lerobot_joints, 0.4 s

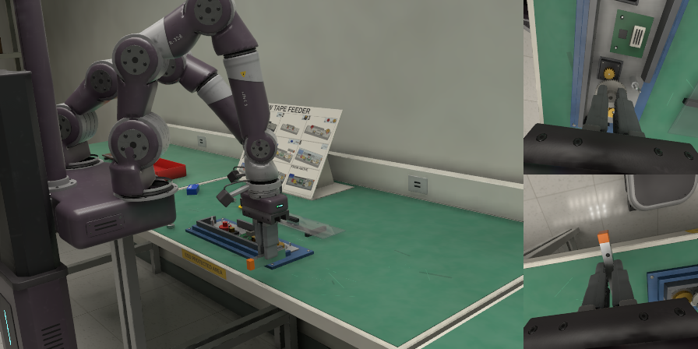R joints 40 8 41 122 0 9 -40, 243 -346 82, 0 0 -100, 0 100 0, 11. L joints -50 49 18 75 0 38 -40, 365 -175 48, -1 0 -100, 100 2 -1, 14. Torso joints 728. Base. Camera -441 -1244 527, 59 77 -24, 78 -62 -6
{"right_j1.pos": 40.3, "right_j2.pos": 7.5, "right_j3.pos": 41.0, "right_j4.pos": 122.4, "right_j5.pos": -0.5, "right_j6.pos": 9.2, "right_j7.pos": -40.0, "right_grip.pos": 12, "left_j1.pos": -49.9, "left_j2.pos": 49.2, "left_j3.pos": 18.2, "left_j4.pos": 74.5, "left_j5.pos": 0.4, "left_j6.pos": 38.3, "left_j7.pos": -39.6, "left_grip.pos": 14, "t1.pos": 728.3, "forward.pos": 0.0, "left.pos": 0.0, "turn_left.pos": 0.0}

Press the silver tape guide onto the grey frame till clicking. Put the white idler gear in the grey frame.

{"right_j1.pos": 40.3, "right_j2.pos": 7.5, "right_j3.pos": 41.0, "right_j4.pos": 122.4, "right_j5.pos": -0.5, "right_j6.pos": 9.2, "right_j7.pos": -39.9, "right_grip.pos": 0, "left_j1.pos": -49.9, "left_j2.pos": 50.5, "left_j3.pos": 18.4, "left_j4.pos": 73.8, "left_j5.pos": 0.3, "left_j6.pos": 37.6, "left_j7.pos": -39.5, "left_grip.pos": 0, "t1.pos": 728.3, "forward.pos": 0.1, "left.pos": 0.1, "turn_left.pos": 0.0}
